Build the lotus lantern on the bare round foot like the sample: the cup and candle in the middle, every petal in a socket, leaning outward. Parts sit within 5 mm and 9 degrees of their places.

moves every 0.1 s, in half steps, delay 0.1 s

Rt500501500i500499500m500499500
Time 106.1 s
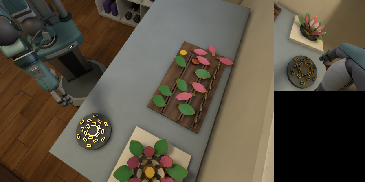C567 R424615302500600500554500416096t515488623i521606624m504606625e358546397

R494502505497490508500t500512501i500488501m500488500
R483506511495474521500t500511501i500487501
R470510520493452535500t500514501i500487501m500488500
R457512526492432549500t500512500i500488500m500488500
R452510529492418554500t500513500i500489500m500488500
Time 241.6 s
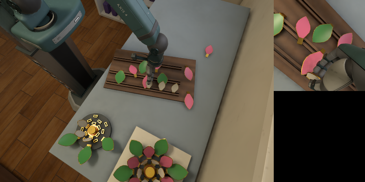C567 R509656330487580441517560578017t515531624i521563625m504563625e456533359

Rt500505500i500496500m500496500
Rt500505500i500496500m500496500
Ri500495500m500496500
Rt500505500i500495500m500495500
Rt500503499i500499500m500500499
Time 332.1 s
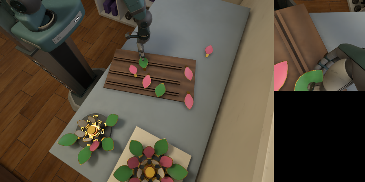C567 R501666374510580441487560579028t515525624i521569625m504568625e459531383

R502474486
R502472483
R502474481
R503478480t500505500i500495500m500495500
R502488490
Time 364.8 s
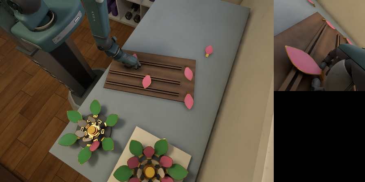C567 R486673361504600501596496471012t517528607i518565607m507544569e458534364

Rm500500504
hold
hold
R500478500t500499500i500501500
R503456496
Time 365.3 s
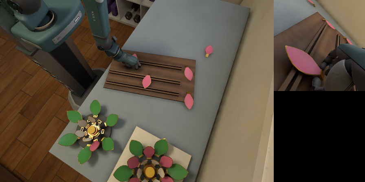C567 R486673361504600501596496471011t517529606i517565608m507544574e458534364

R516444478498502501500
R534446453496504500500
R558460425493504499500
R573478406489504501500
R580490398490504503500
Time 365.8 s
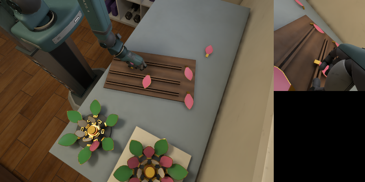C567 R495661350504600497595495469012t518528606i517566608m507544574e450523363

R576496403490502503500
R560498424491500500500
R541498448493500499500
R519500472
R506500490
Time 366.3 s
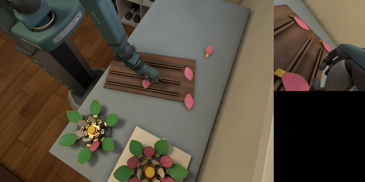C567 R511660330503599490595494469012t518528606i517566608m507544574e450527355

hold
hold
R498486514500498500500
R496476536502496499500
R492484567504494495500
R490504586506492495500
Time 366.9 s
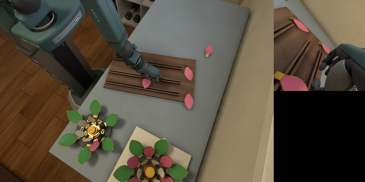C567 R511657333503599490595494470012t518528606i517566608m507544574e449525357

R494536571505492497500
R496558545
R499560521502498499500
R500550509
R499538503
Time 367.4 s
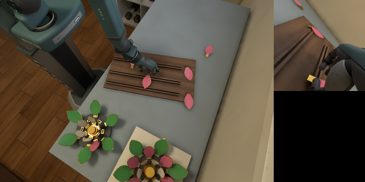C567 R509666347506600494596492474012t518528606i517566608m507544574e455531361

R500528500
R502516499
hold
hold
hold
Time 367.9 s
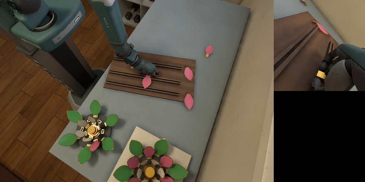C567 R510673348507600494596492474012t518528606i517566608m507544574e459537361

R500502500
R500504500t500505500i500495500
hold
hold
Ri501495500
Rt500501500i501495500
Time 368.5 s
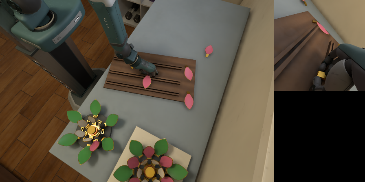C567 R510673348507600494596492474006t518532606i518562608m507544574e459537360

Rt500501500i501495500
Rt500499500i500500499
Rt500501498i500499498m500500499
Rt501504497i501497497m500500497
hold
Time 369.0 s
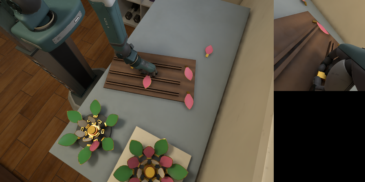C567 R510673348507600494596492474005t517532606i519559607m507544574e459537360

Rt501505499i501495499m500500497
R502496499i500495499m500500497
R502492499m500500497
R500488500t500505498i500495498m500500497
R498486501i501495498m500500497
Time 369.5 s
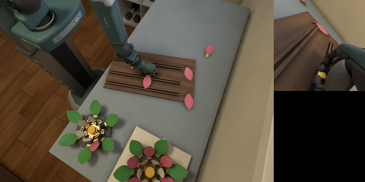C567 R510673348507600494596492474002t518534606i519557607m507544569e459536361

R500486500
R500490500t500505498i501494498m500500497
hold
Rm500500497
hold
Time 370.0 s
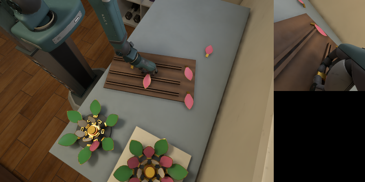C567 R510670348507600494596492474001t518534606i519557608m507544565e457534361

hold
R497500486499500503500
R493500470496500505500
R492498462496500505500
R492500462496500505500
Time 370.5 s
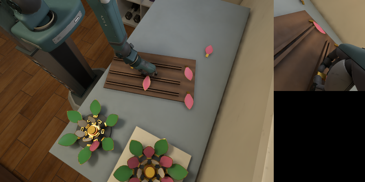C567 R509670344505600492596494475001t518534606i519556608m507544563e457534359

R494506467496500505500
R493514474496500506500
R496518484
R498520492t501504498i501496498m500501500
R497514499t500501499i500499499m500501500
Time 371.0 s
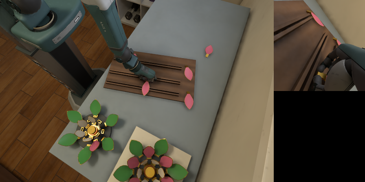C567 R508673337501599489597497474001t518534606i519556608m507544563e456536355

R500506500t500499500i500501500m500499500
Rt500496500i500503500m500499500
R500500500t500494501i500505500
Rt500492501i499508499m500500505
Rt500497500m500499507
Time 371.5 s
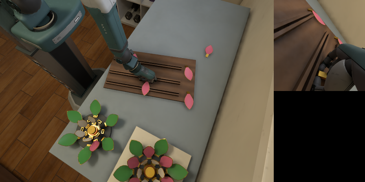C567 R507674337501599489597497474007t518530606i518561608m507544563e457537355

Ri499503500m500500508
Rt500502500m499500506
Rm499500504
hold
Rm500500502
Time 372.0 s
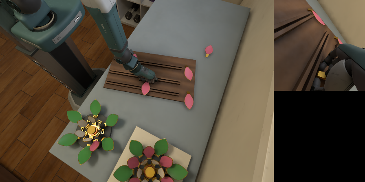C567 R507674337501599489597497474011t518528607i517565608m506543573e457537355

hold
hold
hold
R500478500t500499500i500501500
R505454497
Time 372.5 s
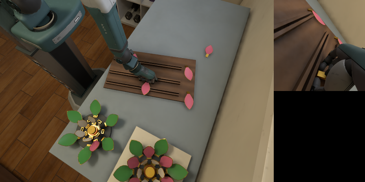C567 R507674337501599489597497474010t518529607i517565608m506543574e457537355

R527444479500502500500
R557448457500504500500
R589464436500504500500
R606480423500504500500
R613490417500504500500
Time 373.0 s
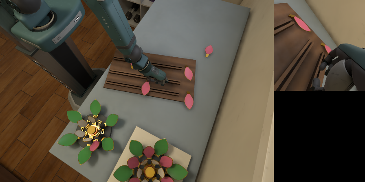C567 R522662327500599489596497472012t518528607i517566608m506543574e454532355

R615494418500504500500
R614496419500504500500
R606498423499504498500
R583500439
R559500458
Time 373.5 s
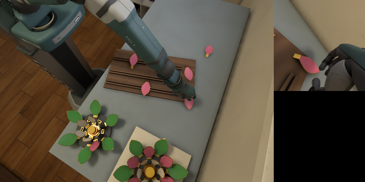C567 R551661307499599490595498469012t518528607i517566608m506543574e461550348

R532500479
hold
hold
hold
R507512519502500499500
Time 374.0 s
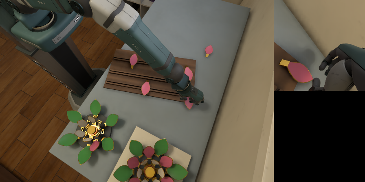C567 R557661303500599489595497468012t518528607i517566608m506543574e463559347

R513524538504498498500
R516532553504496498500
R517536554504496498500
R516536548504496498500
R511536535
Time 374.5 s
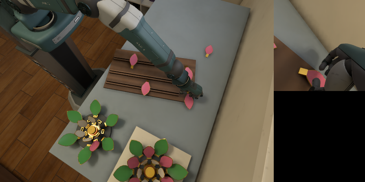C567 R560668314501600492595497470012t518528607i517566608m506543574e465563350

R506532520
R502526508
R501516502
hold
hold
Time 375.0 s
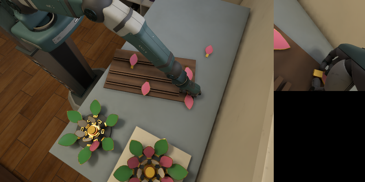C567 R561674318501600492596496471012t518528607i517566608m506543574e467568352

Rt500499500
Rt500505500i501495500
hold
Ri500495500
Ri500495500
Ri500495500
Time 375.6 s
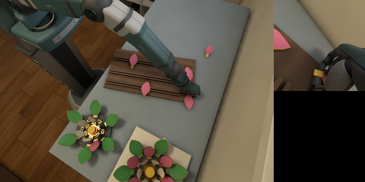C567 R561674318501600492596496471005t518532607i518562608m506543574e467568352

Rt500501500i501495500
Rt500499499i500499499
Rt501501498i501498498m500500498
Rt501504497i501496497m500500497
Rm500500497
Rt500505498i500495498m500500497
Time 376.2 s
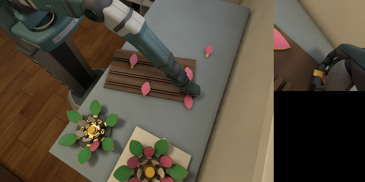C567 R561674318501600492596496471003t518533606i519558607m506543573e467569352

R500496500i501494498m500500497
R500490500t500504499m500500497
R500484500t500504499m500500497
R500478500m500500497
R500470500
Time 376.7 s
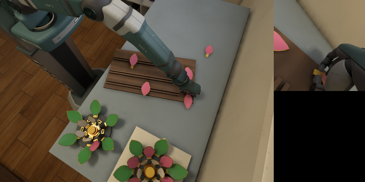C567 R561673318501600492596496471001t518534606i519557608m506543568e467567352

R500466500m500500497
R498478501
R500492500t500505498i500494497m500501497
hold
hold
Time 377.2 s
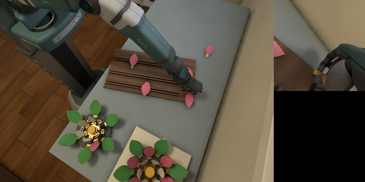C567 R561667318501600492596496471001t518534606i519557608m506544564e466562352

R488482504
R472464507
R444458518
R414464526
R393474533
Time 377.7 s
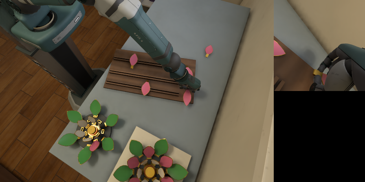C567 R555661320502600492596496471001t518534606i519557608m506544563e464552353

R380482537
R376490539501502502500
R376496539
R376500539499502503500
R373502538
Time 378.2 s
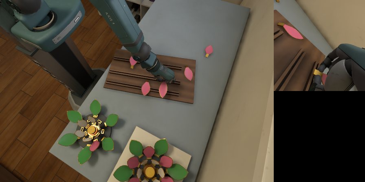C567 R525657329502600492595496470001t518534606i519557608m506544563e453530356

R373506536499502503500
R374510535501504502500
R381516534501504502500
R392524531501504502500
R429540519
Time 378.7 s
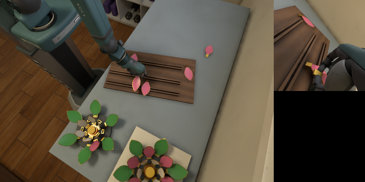C567 R492658339501600491594496467001t518534606i519557608m506544563e445521357

R465552507
R489550501
R497538499500500500500
R500530500
R500526500t500504498i501496498m500501500
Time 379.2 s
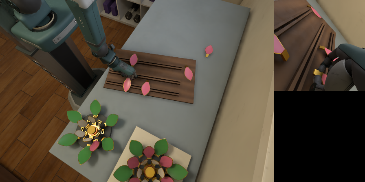C567 R482670341501600491594496466001t518534606i519557608m506544563e451530353

R500516500t500501499i500499499m500501500
Rt500499500i500501500m500499500
Rt500496501i500503500m500499500
Rt500494501i500505499
Rt499493500i499508499m500499505
